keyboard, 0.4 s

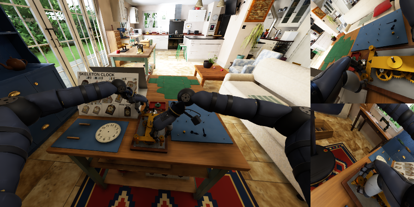R 31 422 300, 0 100 0, -95 0 -30, 29, tips 14 25 124, 24 69 125, 7 69 125, -10 40 66, -22 39 59. L -79 421 482, 0 100 0, -82 0 -57, 16, tips 16 -31 124, 23 -62 125, 6 -62 125, -10 -41 57, -21 -40 52. Base. Camera 509, 0 60 80, 100 0 0

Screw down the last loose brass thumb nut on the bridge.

R> q38 L> e39 x15 thumb 0 1 0 middle -1 -1 1 ring 0 -2 0 little 0 -1 -1
